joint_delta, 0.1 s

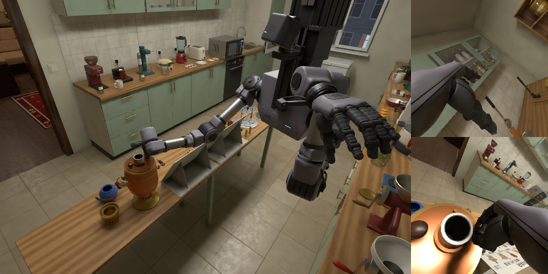R joints 46 6 51 -33 -103 95, 597 -432 329, 0 0 -100, -26 -97 0, 17, tips 15 34 124, 22 64 125, 5 68 125, -12 43 56, -28 40 51. L joints 72 17 118 137 110 164, 511 433 867, 27 67 -69, -50 -51 -69, 96, tips 15 12 123, 26 -105 124, 5 -106 125, -16 -106 122, -40 -102 103. Torso joints 609. Base. Camera 923 541 1117, -50 -67 -55, -81 58 4

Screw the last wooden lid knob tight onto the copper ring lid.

R494501510500499493486t500501500i500499500m500499500r500500500l500499500 L500500501500501500500 B500500500
